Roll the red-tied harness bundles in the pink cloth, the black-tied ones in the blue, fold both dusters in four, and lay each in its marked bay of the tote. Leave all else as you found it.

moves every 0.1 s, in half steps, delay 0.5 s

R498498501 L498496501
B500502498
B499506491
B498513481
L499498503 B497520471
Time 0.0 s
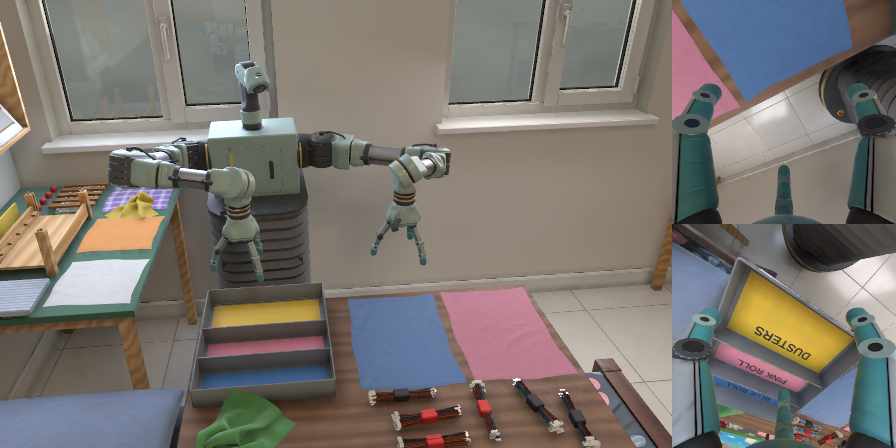C528 R434702578500600500599500512142t500418647i571541647m429541647e365635588 L543705599500600500401500488142t500582647i571459647m429459647e573663661

B496528462
B496534453
B496540444
B495545437
R498498501 B495550430
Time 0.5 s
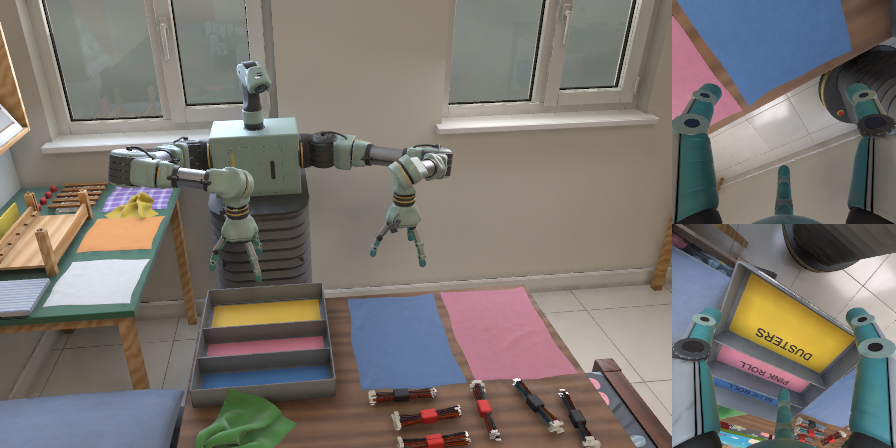C528 R433702579500600500600500507142t500418647i571541647m429541647e365635592 L543705594500600500400500493142t500582647i571459647m429459647e576663655

B495555424
B495558418
B495561415
B495563412
B495565411
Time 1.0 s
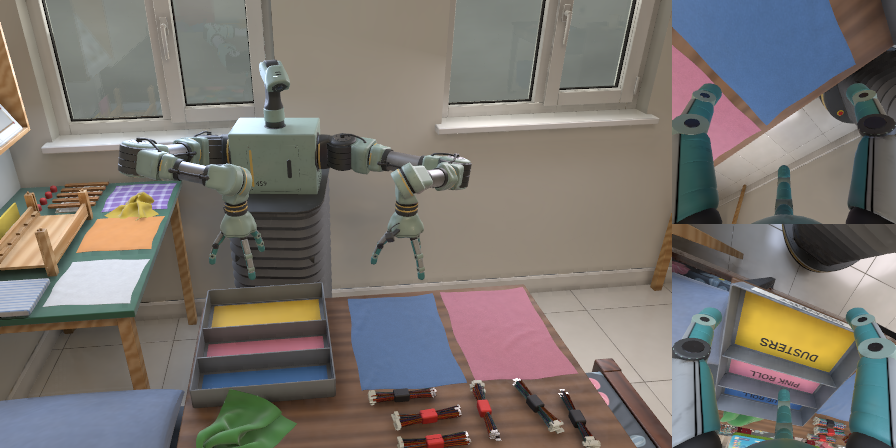C528 R431702585500600500599500486142t500418647i571541647m429541647e367635610 L542705577500600500401500514142t500582647i571459647m429459647e586663632

B494564410
B495564410
B495563412
B495561415
B495557419
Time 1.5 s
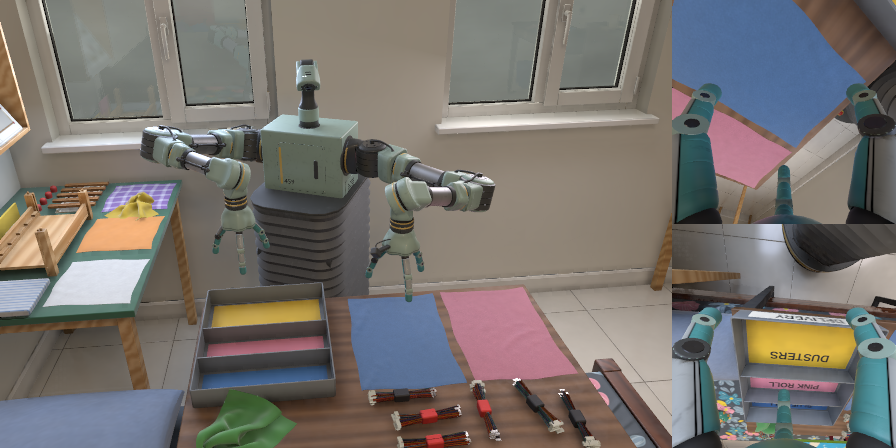C528 R431702594500600500590500457142t500418647i571541647m429541647e376635636 L534705553500600500410500543142t500582647i571459647m429459647e592663593

B495554424
B495550430
B495545437
B496540445
B496534453
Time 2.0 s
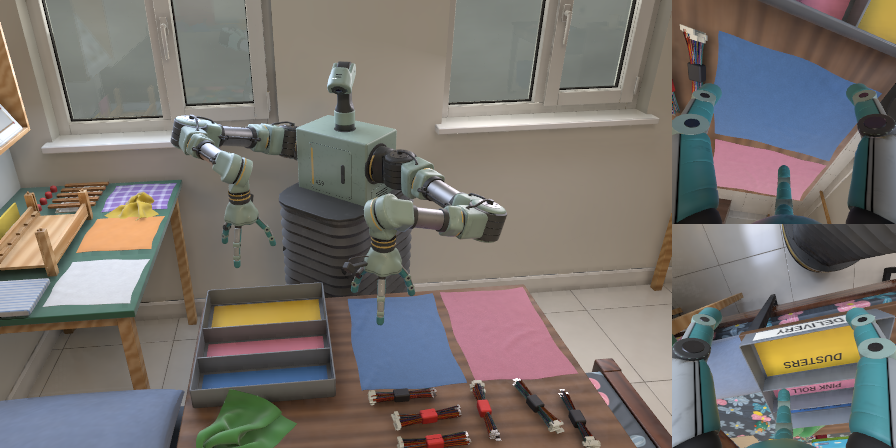C528 R432702602500600500574500433142t500418647i571541647m429541647e392635659 L519705533500600500426500567142t500582647i571459647m429459647e586663554

B497527462
B497520471
B498513482
B499506491
hold
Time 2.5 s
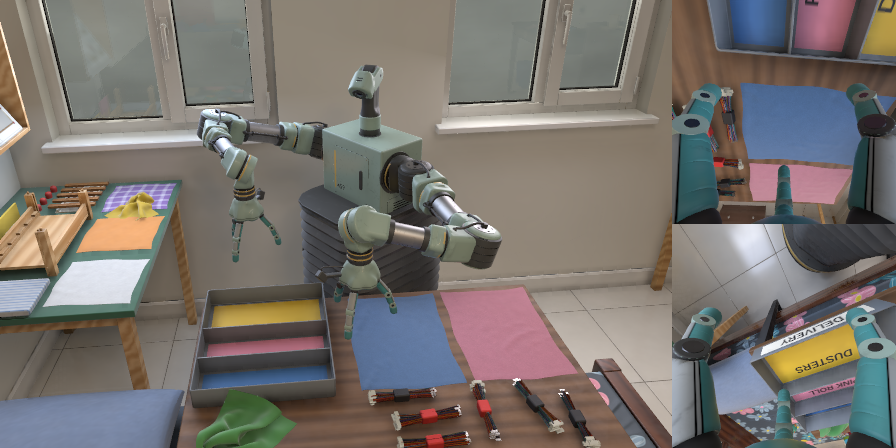C528 R435702607500600500560500420142t500418647i571541647m429541647e408635672 L506705522500600500440500580142t500582647i571459647m429459647e575663529

hold
hold
hold
L516498488500504500500
L529498472500508500500
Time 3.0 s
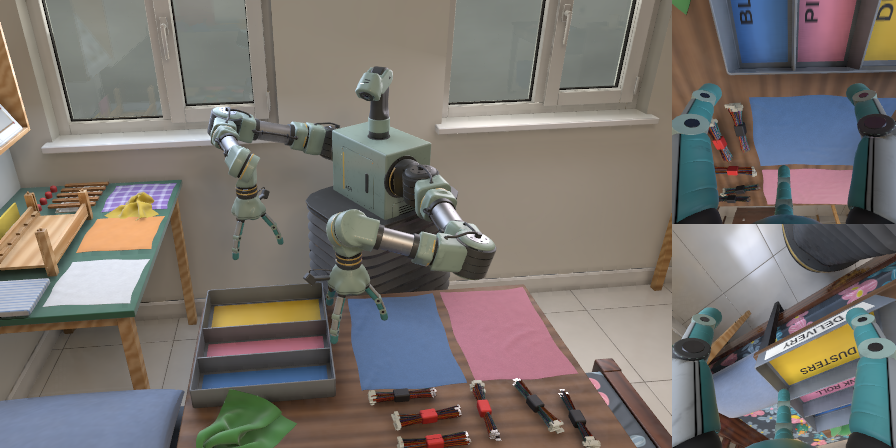C528 R435702609500600500556500417142t500418647i571541647m429541647e412635675 L503705521500600500444500583142t500582647i571459647m429459647e571663522

L551498446500514500500
L567500426500518500500
L578504414500522500500
L581508408498524501500
L581512408498524501500
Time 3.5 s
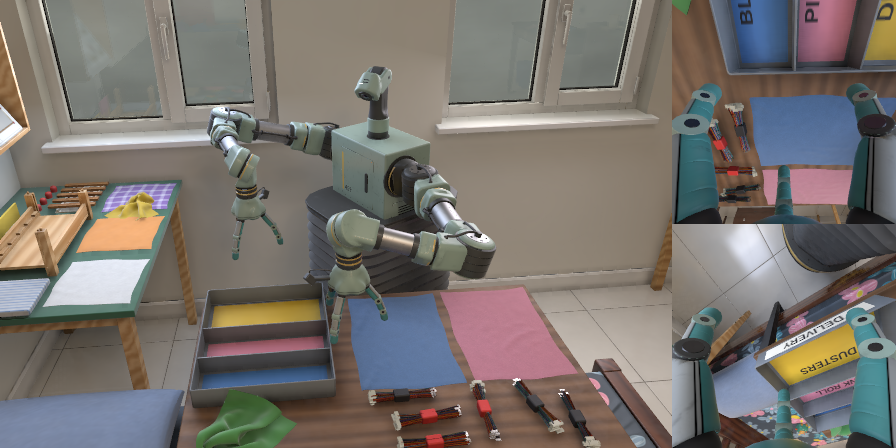C528 R435702608500600500556500417142t500418647i571541647m429541647e412635675 L505705518500600500446500584142t500582647i571459647m429459647e573663522

L578512407498524501500
L577514408499524498500
L575516409499526498500
L572520409497524499500
L570522410498524501500
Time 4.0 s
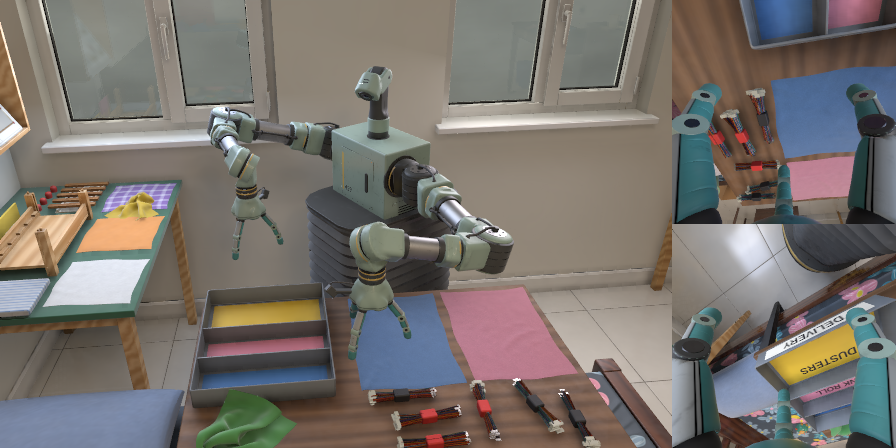C528 R435702608500600500556500417142t500418647i571541647m429541647e412635675 L520707501500600501459499591142t500582647i571459647m429459647e584661525

L566532410498522501500
L564540411498520501500
L559554415499518498500
L555560419499516498500
L546558430497514499500
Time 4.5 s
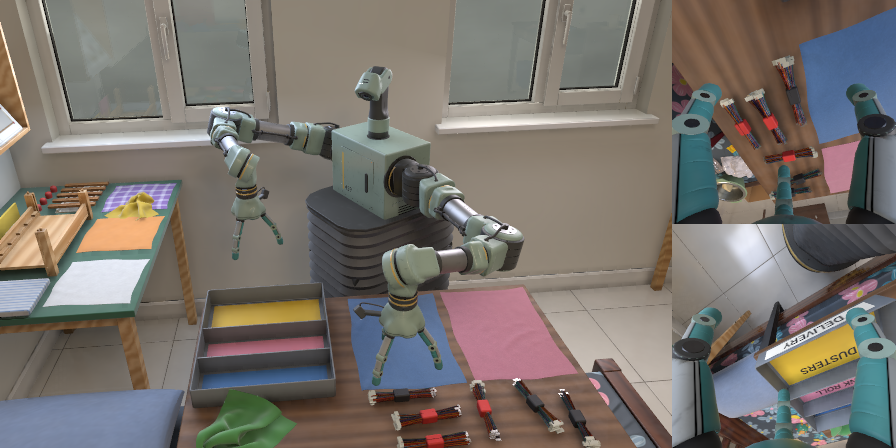C528 R435702608500600500556500417142t500418647i571541647m429541647e412635675 L532710485500600501473499596142t500582647i571459647m429459647e589661527

L536548446497510499500
L523528466
L514512484
hold
hold
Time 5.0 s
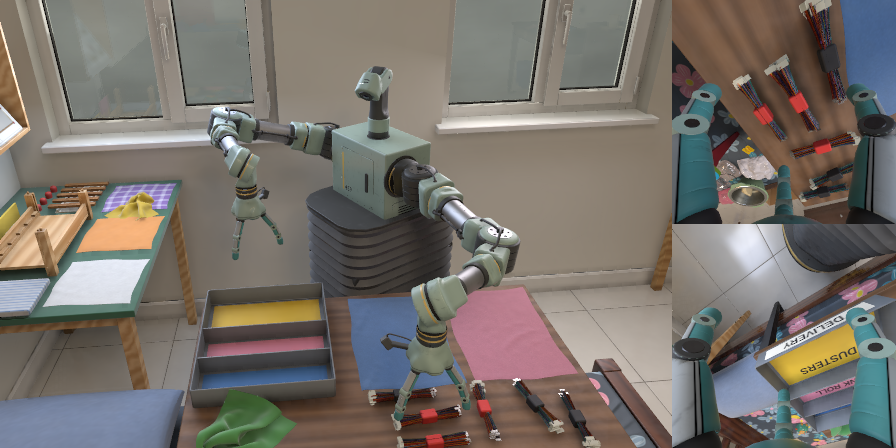C528 R435702608500600500556500417142t500418647i571541647m429541647e412635675 L545722467500600501486499599142t500582647i571459647m429459647e585663525

hold
hold
hold
L500494504
L499492506
hold
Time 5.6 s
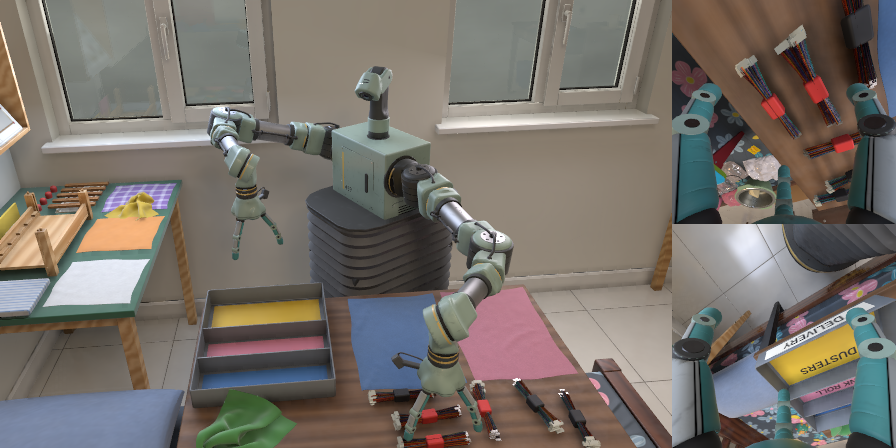C528 R435702608500600500556500417142t500418647i571541647m429541647e412635675 L547725463500600500487500599142t500582647i571459647m429459647e583665525

hold
L500496504
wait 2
L502504503
L501514502
L501528502
L501540502
L499546503
L501550502
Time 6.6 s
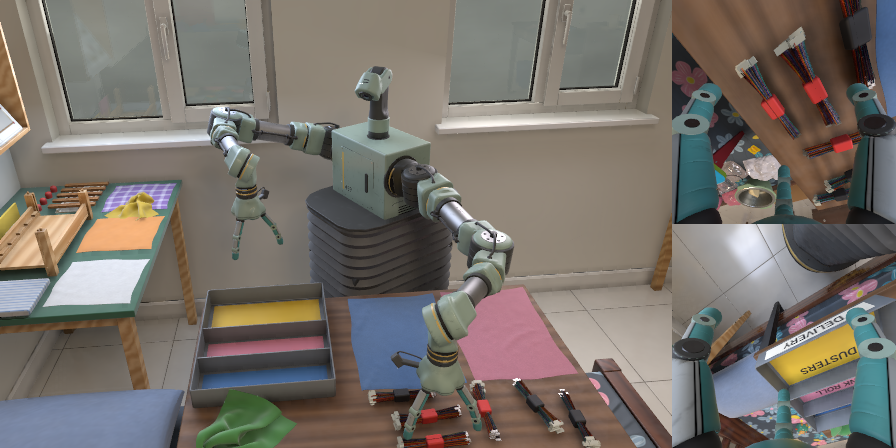C528 R435702608500600500556500417142t500418647i571541647m429541647e412635675 L547724464500600500487500599142t500582647i571459647m429459647e583665525

L499542503
L501534502
hold
L501508502
hold
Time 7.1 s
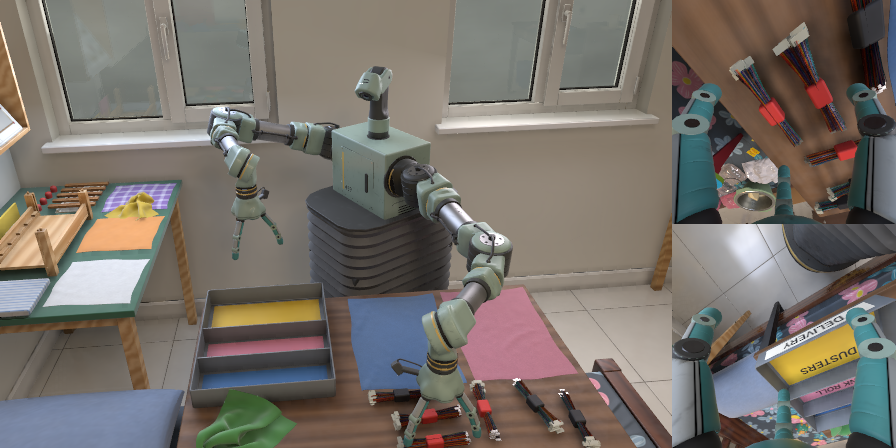C528 R435702608500600500556500417142t500418647i571541647m429541647e412635675 L547732464500600500487500599142t500582647i571459647m429459647e582667525

hold
hold
Lt500496500i496502500m504502500
Lt500495500i496503500m504503500
Lt500495500i496502500m504502500
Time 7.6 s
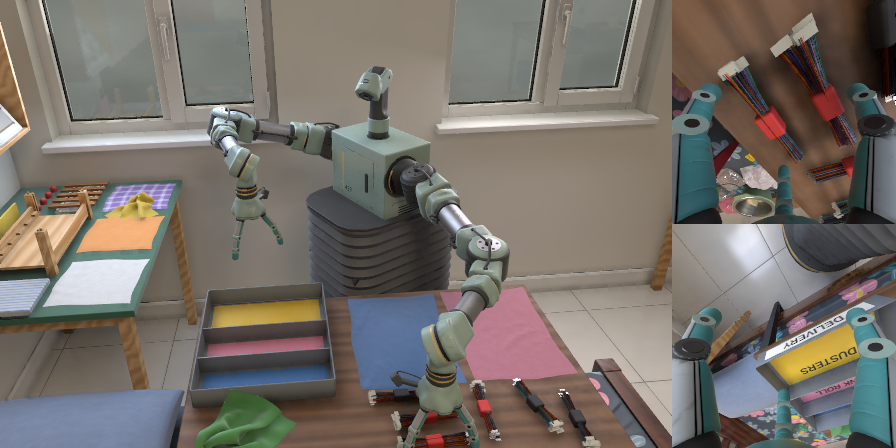C528 R435702608500600500556500417142t500418647i571541647m429541647e412635675 L547737463500600500487500599142t500582647i571459647m429459647e582669525

L500496504t500496500i496502500m504502500
Lt500497500i496502500m504502500
Lt500497500i496502500m504502500
Lt500497500i496502500m504502500
Lt500497500i496502500m503502500
Lt500497500i496502500m503502500
Lt500497500i497503500m503502500
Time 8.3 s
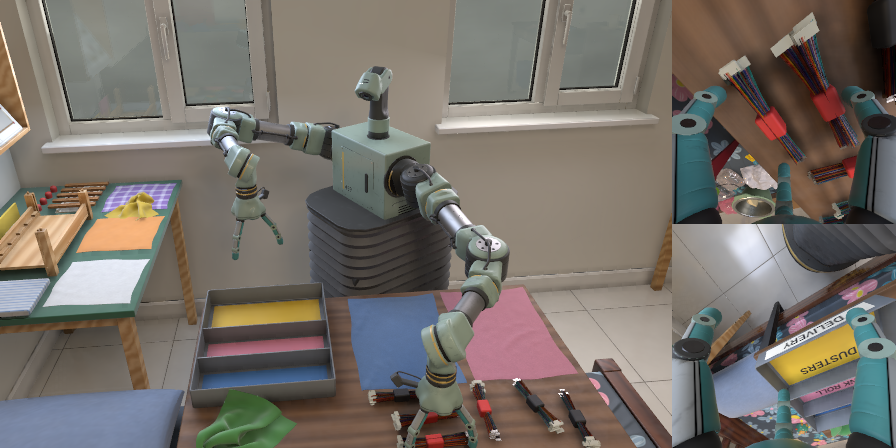C528 R435702608500600500556500417142t500418647i571541647m429541647e412635675 L547737463500600500487500599135t500575647i565462647m435462647e582669525

Lt500497500i497503500m503502500
Lt500497500i496503500m504502500
Lt500497500i496502500m504502500
Lt500497500i496502500m504502500
Lt500496500i496502500m504502500
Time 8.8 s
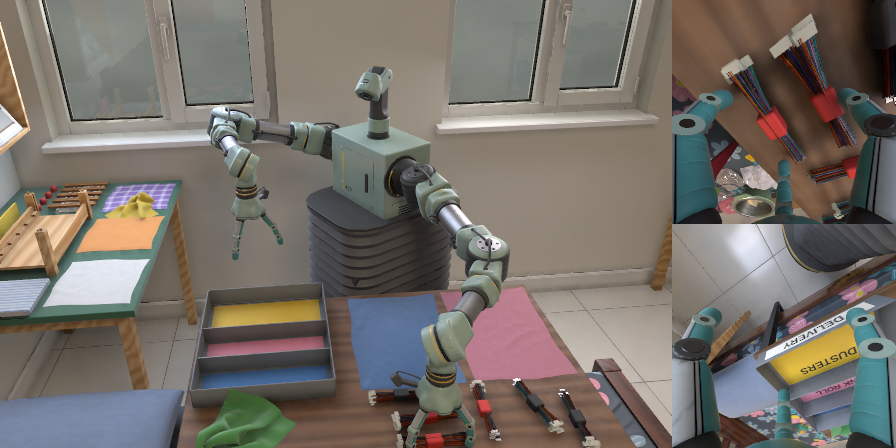C528 R435702608500600500556500417142t500418647i571541647m429541647e412635675 L547737464500600500487500599123t500571647i559465647m440465647e582669525

Li496502500m504503500
Lt500496500i496502500m504503500
Lt500496500i496503500m504503500
Lt500496500i496503500m504502500
Lt500496500i496503500m504502500
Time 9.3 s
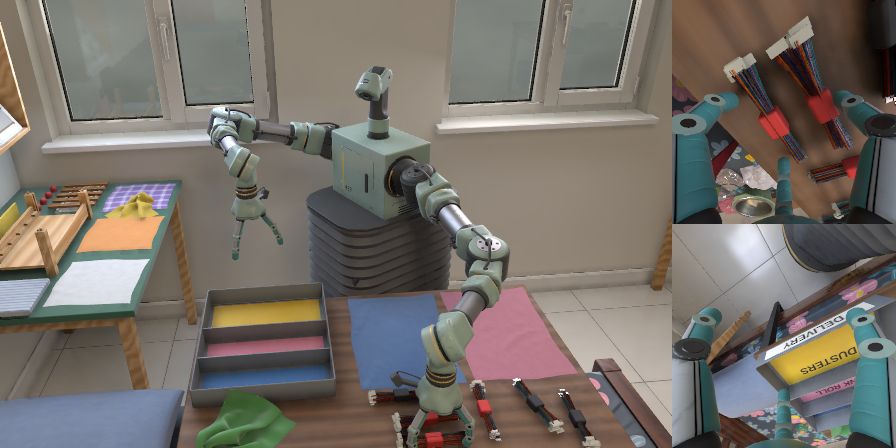C528 R435702608500600500556500417142t500418647i571541647m429541647e412635675 L547737464500600500487500599111t500566647i554469647m446468647e582669525

Lt500496500i496502500m504502500
Lt500496500i496502500m504503500
Lt500496500i496502500m504503500
Lt500496500i496503500m504503500
Lt500496500i496503500m504502500
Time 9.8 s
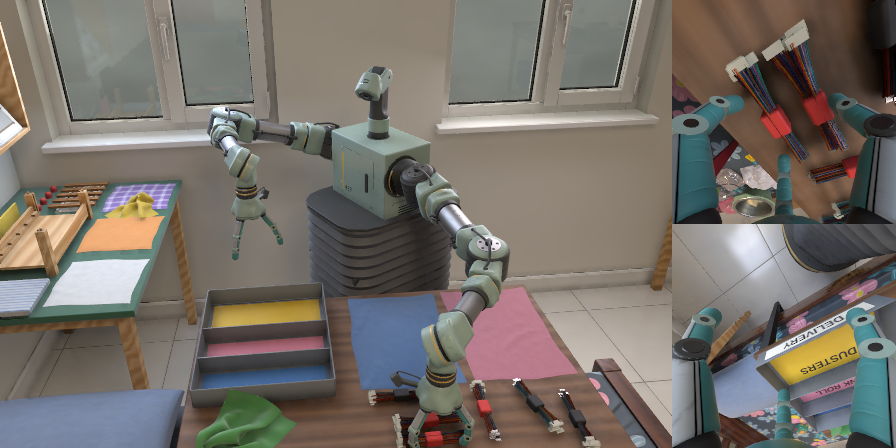C528 R435702608500600500556500417142t500418647i571541647m429541647e412635675 L547737464500600500487500599100t500561647i549472647m451472647e582669525

Lt500496500i496503500m504502500
Lt500496500i496502500m504502500
Lt500495500i496502500m504502500
Lt500495500i496502500m504503500
Lt500495500i496502500m504503500
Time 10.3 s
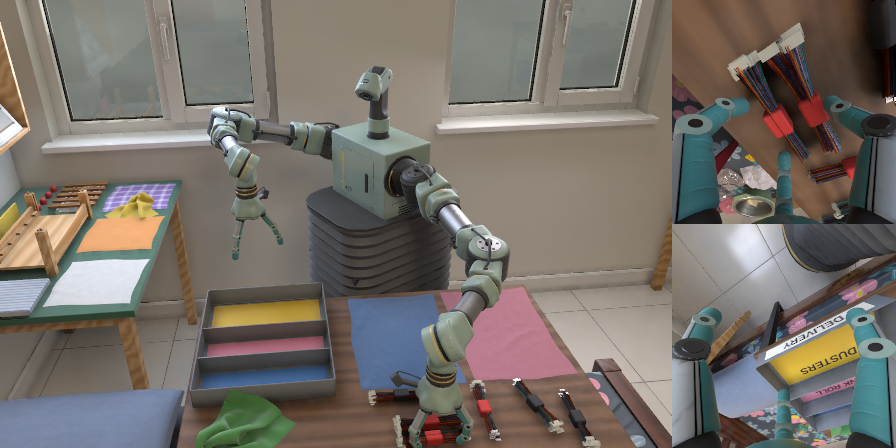C528 R435702608500600500556500417142t500418647i571541647m429541647e412635675 L547737464500600500487500599087t500555647i543475647m456475647e582669525

Lt500495500i496503500m504503500
Lt500499500i496503500m505502500
Li496503500m505502500
Li496503500m505503500
Li496503500m504503500
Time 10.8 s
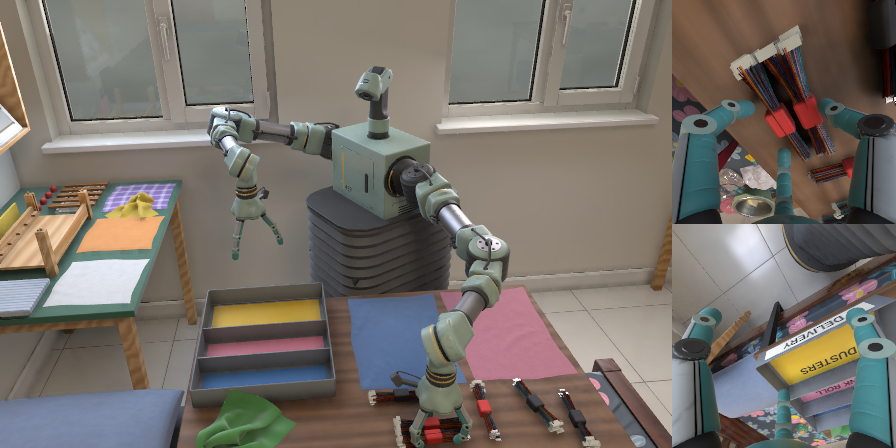C528 R435702608500600500556500417142t500418647i571541647m429541647e412635675 L547737464500600500487500599075t500548647i538478647m462478647e582669525

Li495503500m504503500
Lt500499500m505504500
Lt500499500i495503500
Lt500499500i495504500m505504500
Lt500499500i495504500m505504500
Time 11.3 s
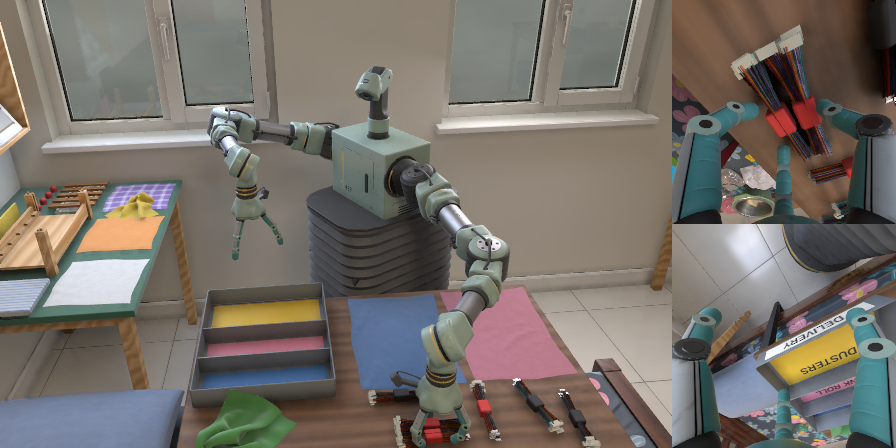C528 R435702608500600500556500417142t500418647i571541647m429541647e412635675 L547737464500600500487500599067t500548647i534480647m468480647e582669525

Lt500500499i495504499m506504499
Li494504499m506504499
Lt500499500i495504499m506504499
Lt500499500i495504499m505504499
Li496504500m505504500
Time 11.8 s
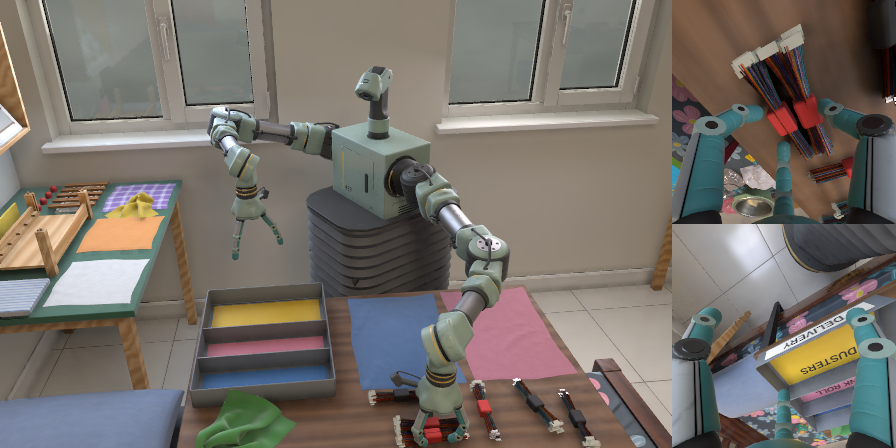C528 R435702608500600500556500417142t500418647i571541647m429541647e412635675 L547737464500600500487500599061t500550647i528483647m472483648e582669525

Lt500499500i496504500m505504500
Lt500499500i496504500
Lt500499500i495504499m506505499
Lt500499500i495504499m506505499
Lt500499500i495504499m506505499
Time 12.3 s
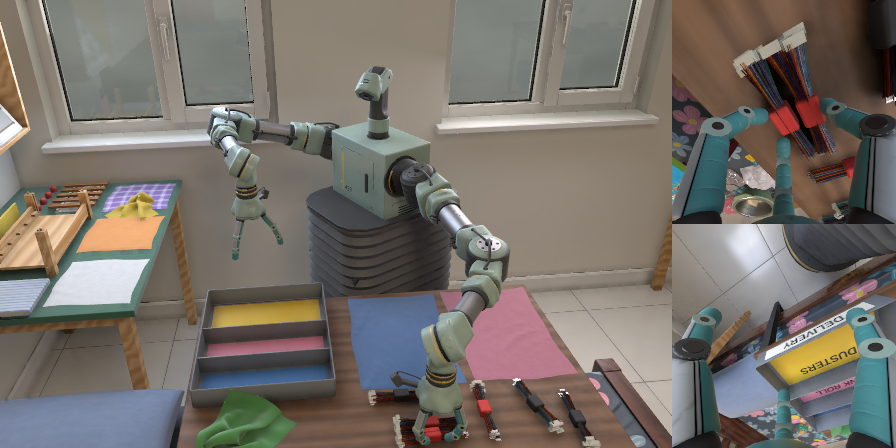C528 R435702608500600500556500417142t500418647i571541647m429541647e412635675 L547737464500600500487500599054t500552647i523485647m478486647e582669525

Lt500499500i495504500m506505499
Lt500499500i496503500m506505499
Lt500499500i495503500m506505499
Li495504499m506505499
Li495504499m506505499
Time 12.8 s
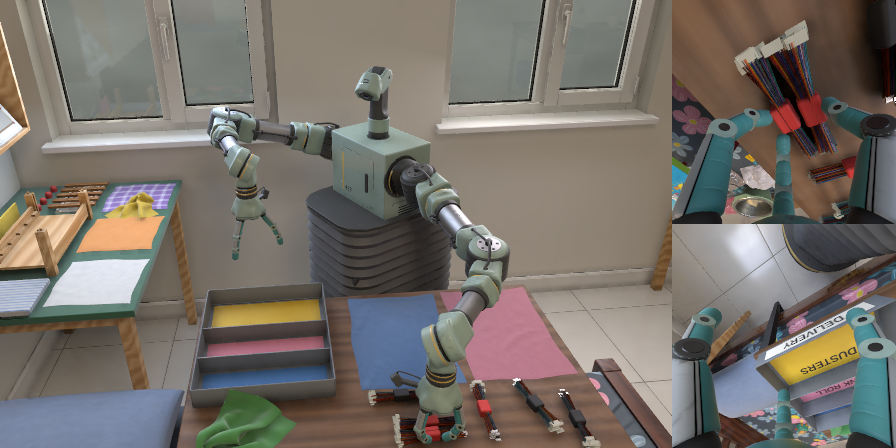C528 R435702608500600500556500417142t500418647i571541647m429541647e412635675 L547737464500600500487500599047t500554646i518489647m484489648e582669525

Lt500498500i495504499m506505499
Lt500498500i500501499m506505498
Lt500497500i498502499m503504498
Lt500491500i494504496m507506495
Lt500486500i488508493m512509492
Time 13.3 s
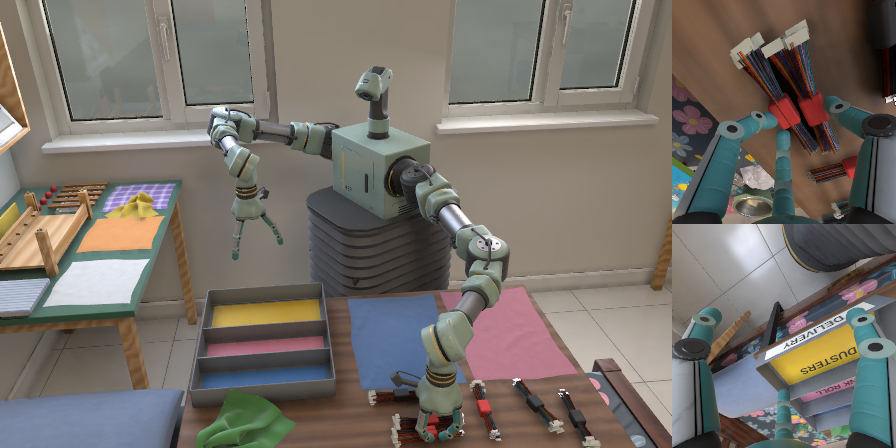C528 R435702608500600500556500417142t500418647i571541647m429541647e412635675 L547737464500600500487500599040t500556646i512492647m489492648e582669525

Lt500482499i485510491m515511489
Lt500482499i488509492m513512490
Li489509493
Lt500483499i490509493
Lm511512491
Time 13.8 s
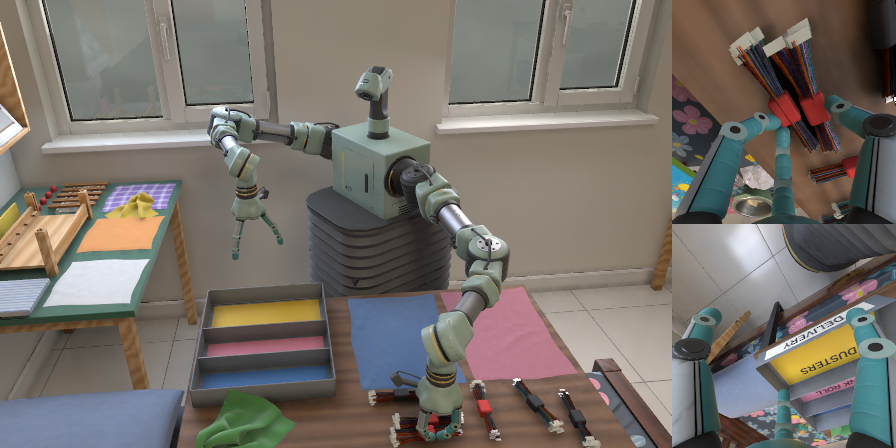C528 R435702608500600500556500417142t500418647i571541647m429541647e412635675 L547737464500600500487500599035t500556646i509494646m493494647e582669525

Li491509493
Li491510493m510512491
Lm510513491
Li492510493
Lm509513491
hold
Li493510494
Lm508513492
hold
Li494510494
Lm507513492
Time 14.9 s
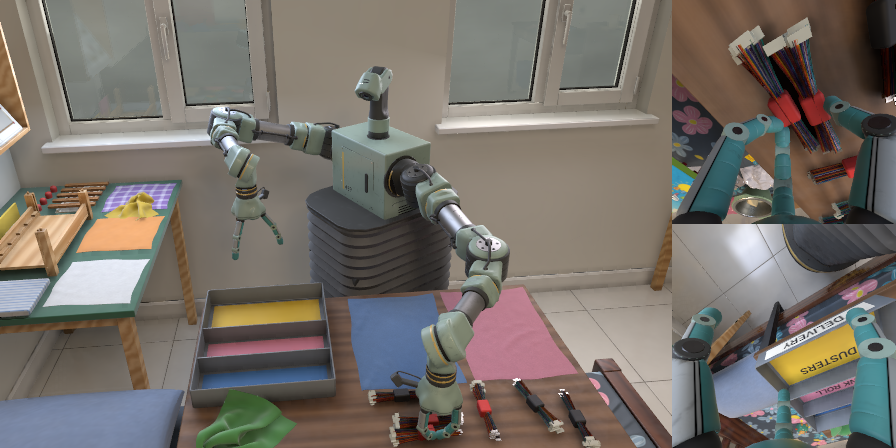C528 R435702608500600500556500417142t500418647i571541647m429541647e412635675 L547737464500600500487500599032t500556647i507495645m495495646e582669525

hold
Li495509495m507513493
Lt500483498
hold
Lm507513493
Li496509496
Lm506512494
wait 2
Li496509496m506513494
hold
Lm505513494
hold
Li497509496
hold
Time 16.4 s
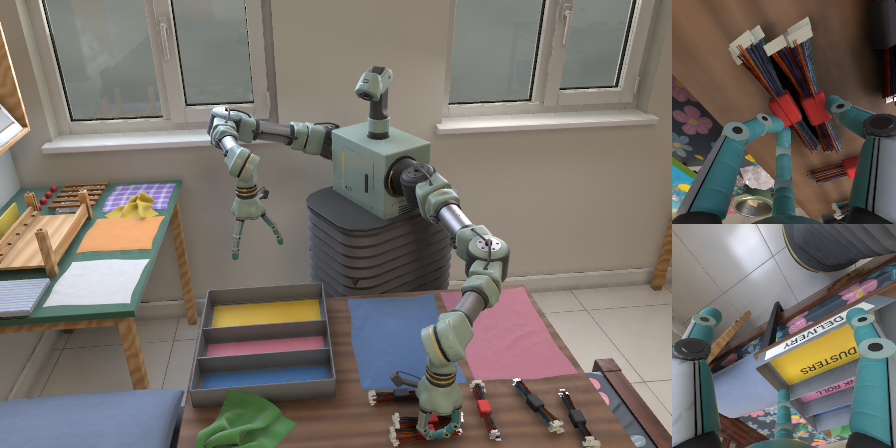C528 R435702608500600500556500417142t500418647i571541647m429541647e412635675 L547737464500600500487500599033t500557646i508496644m494496646e582669525

hold
hold
hold
hold
hold
Li496509497m506512494
hold
hold
Li496509496
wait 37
Li496510496
hold
hold
hold
Li496510495
hold
hold
hold
hold
hold
hold
hold
hold
hold
Lt500489500i497505498m505506497
Lt500498500i500501500m501501500
Lt500501500i501500500m499500500
Lt500503500i502499500m498499500
Lt500503500i503499499m496499499
Lt500505500i509496500m492496499
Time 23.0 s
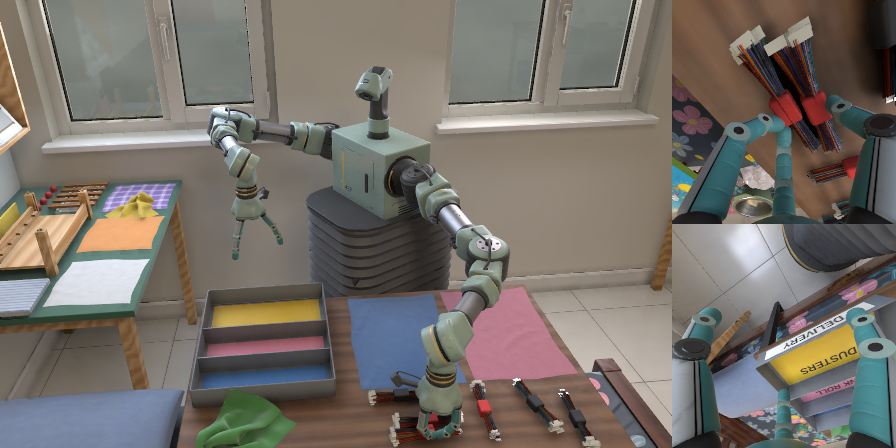C528 R435702608500600500556500417142t500418647i571541647m429541647e412635675 L547737464500600500487500599032t500557646i507496645m494496646e582669525

Lt500512500i524487501m477488500
Lt500516501i535479502m466481501
Lt500510501i531481501m467481501
Lt500503500i520488500
Lt500497500
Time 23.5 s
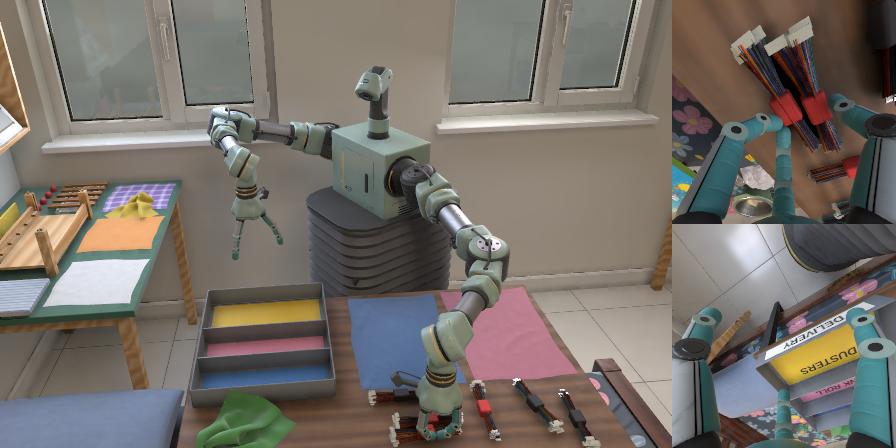C528 R435702608500600500556500417142t500418647i571541647m429541647e412635675 L547737464500600500487500599041t500562646i511494645m490494646e582669525

Lt500494500
Lt500493500i502499500
Lt500492500
Lt500493500
Lt500493500
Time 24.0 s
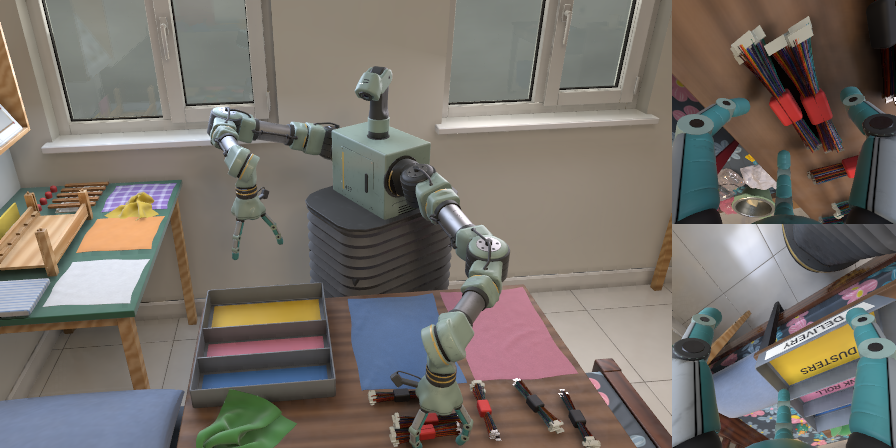C528 R435702608500600500556500417142t500418647i571541647m429541647e412635675 L547737464500600500487500599105t500574647i547473647m453473647e582669525

Lt500493500
Lt500493500
Lt500494500
hold
hold
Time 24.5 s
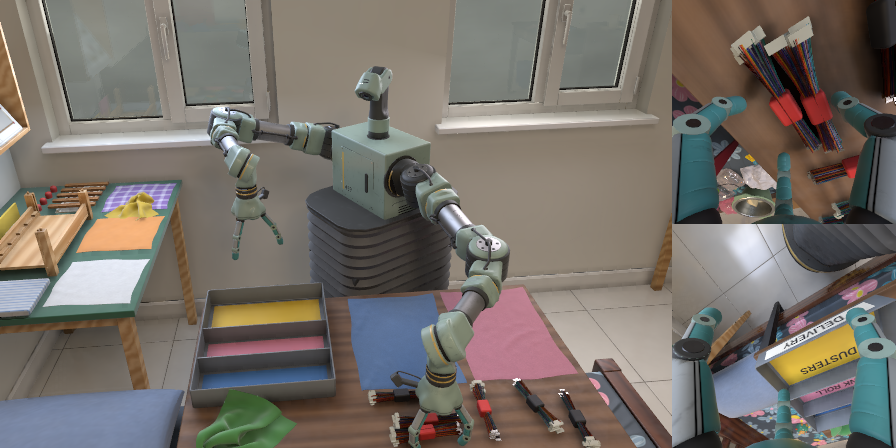C528 R435702608500600500556500417142t500418647i571541647m429541647e412635675 L547737464500600500487500599099t500562647i548472647m453472647e582669525

hold
hold
hold
L500496504
L497496507
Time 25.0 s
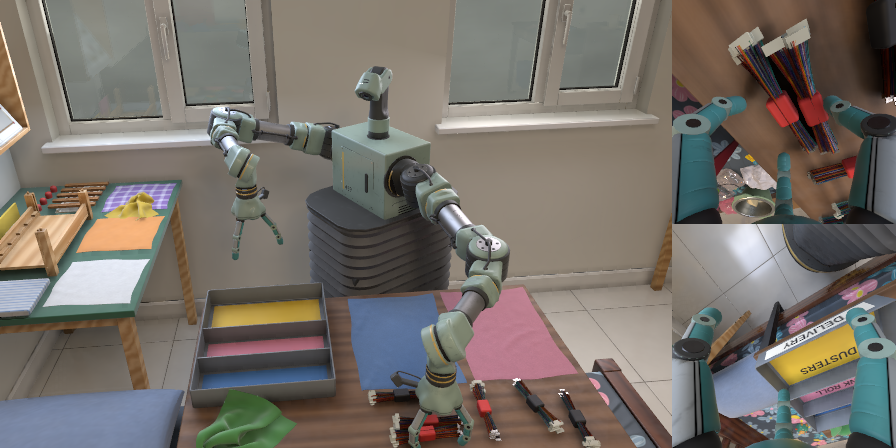C528 R435702608500600500556500417142t500418647i571541647m429541647e412635675 L547737464500600500487500599095t500556647i548472647m453472647e582669525

L497496509
L494496513
L495496515
L495496515
L495496515
L496496512
L496498512
L497498509
L497500509
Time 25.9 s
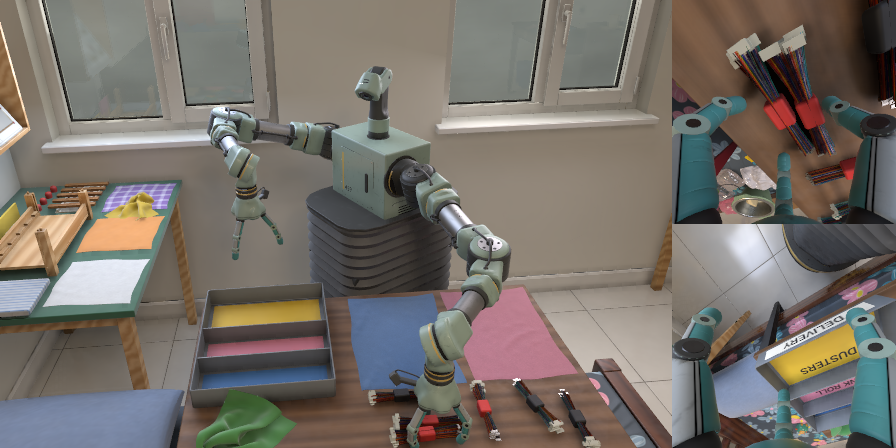C528 R435702608500600500556500417142t500418647i571541647m429541647e412635675 L546737465500600500487500599094t500555647i548472647m453472647e583669525

L498502508
L500506507
L500508507
L500508507
hold
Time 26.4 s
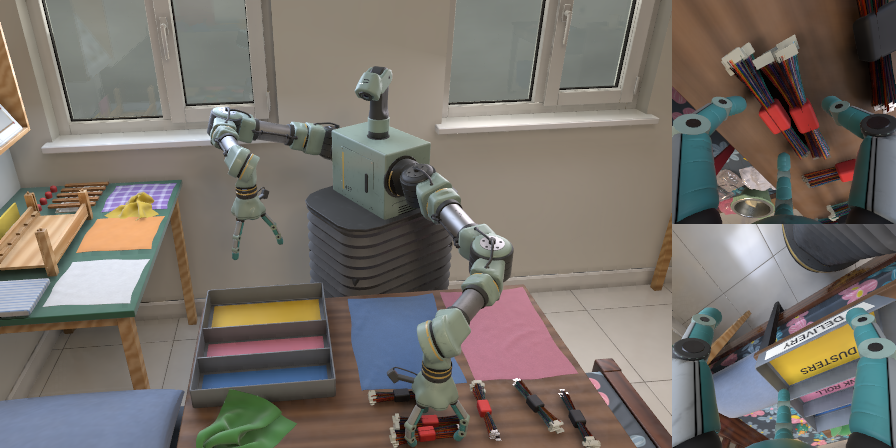C528 R435702608500600500556500417142t500418647i571541647m429541647e412635675 L545737467500600500487500599094t500555647i548472647m453472647e584668525

L500502504
hold
hold
hold
Lt500498500i497502500m503502500
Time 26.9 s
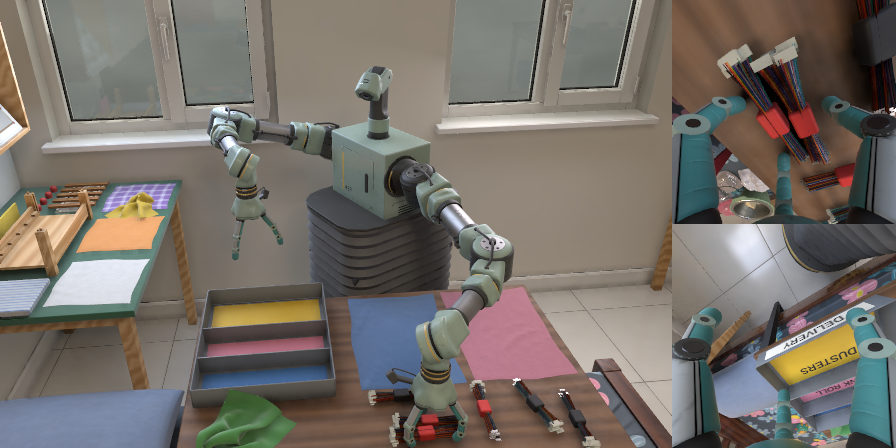C528 R435702608500600500556500417142t500418647i571541647m429541647e412635675 L545739468500600500487500599094t500555647i548472647m453472647e585669526

Lt500497500i496502500m504503500
hold
Lt500497500i496502500m504503500
Lt500497500i496503500m504502500
Lt500496500i496503500m504502500
Lt500496500i496503500m504502500
Lt500495500i496503500m504503500
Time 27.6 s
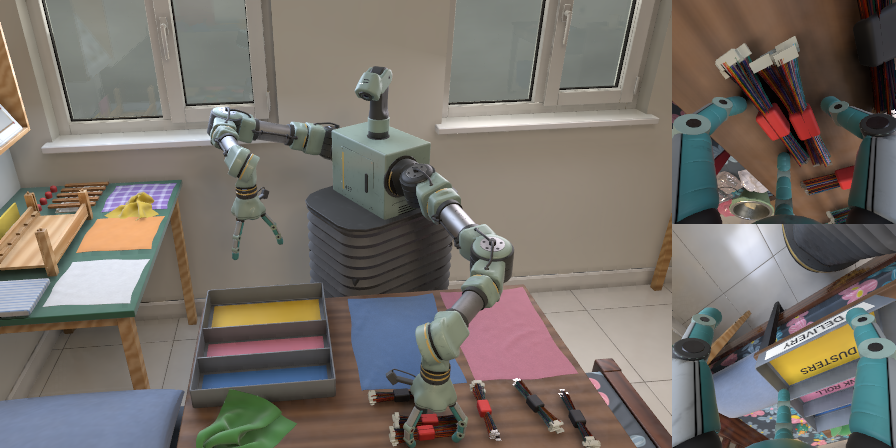C528 R435702608500600500556500417142t500418647i571541647m429541647e412635675 L545739468500600500487500599088t500553647i545474647m455474647e585669526

Lt500495500i496503500m504503500
Lt500495500i496503500m504503500
Lt500499500i496502500m504503500
Li495503500m505503500
hold
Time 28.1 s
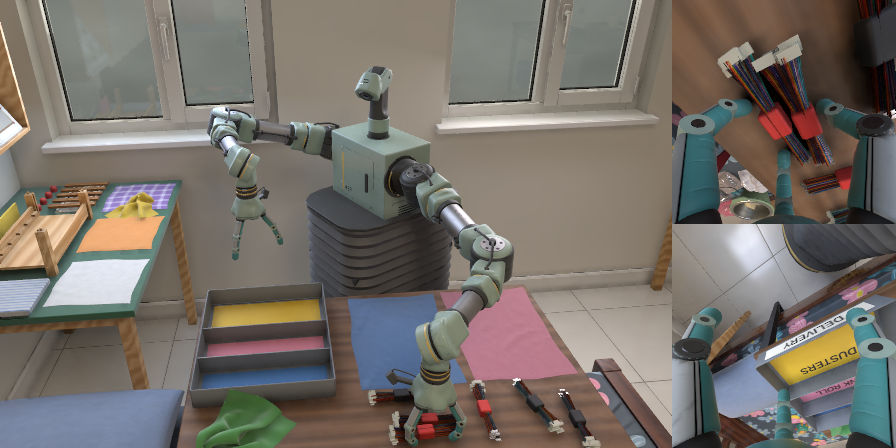C528 R435702608500600500556500417142t500418647i571541647m429541647e412635675 L545739468500600500487500599077t500547647i541477647m460477647e585669526

Li495503500m505503500
Li495503500m505503500
hold
Li495503500m505503500
Lt500499499i495504499m505504499
Lm505504499
Lt500499499i495504499m505504499
Lt500499500m505503500
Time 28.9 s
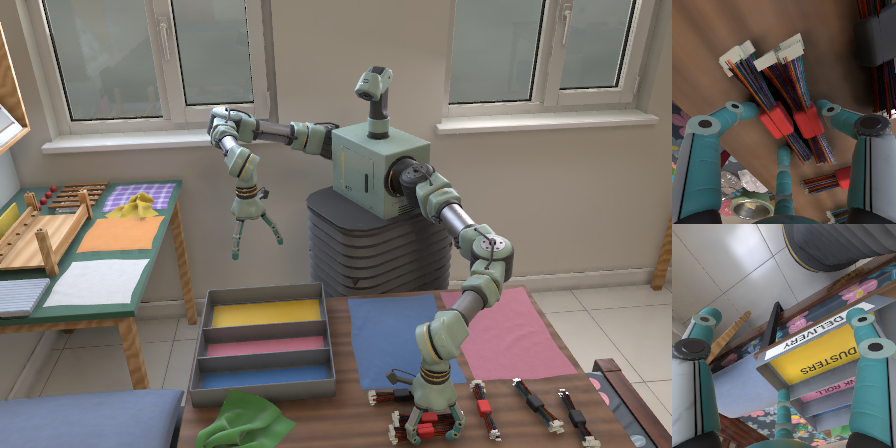C528 R435702608500600500556500417142t500418647i571541647m429541647e412635675 L545739468500600500487500599068t500546647i534479647m466480647e585669526

Lt500499500i496503500m504503500
Lt500499500i496503500m504503500
Lt500499500i496503500m505504500
Lt500499500i496504500
Lt500499500i496504500m505504500
Lt500499500i495504500m505504499
